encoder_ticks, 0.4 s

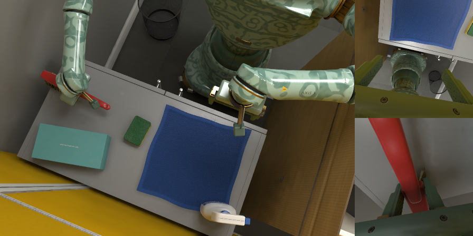R joints 95 56 -100 73 108 -98 -34, 552 -482 45, -4 -26 -97, 99 -11 -1, 36. L joints 133 14 -103 88 154 -105 103, 475 27 295, 0 0 -100, 0 -100 0, 110. Torso joints 267. Camera 722 -45 1134, -19 -7 -98, -37 93 1
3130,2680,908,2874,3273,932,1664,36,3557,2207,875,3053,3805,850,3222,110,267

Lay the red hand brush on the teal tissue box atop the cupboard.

3157,2689,913,2889,3296,893,1679,0,3558,2208,875,3055,3805,851,3223,110,267
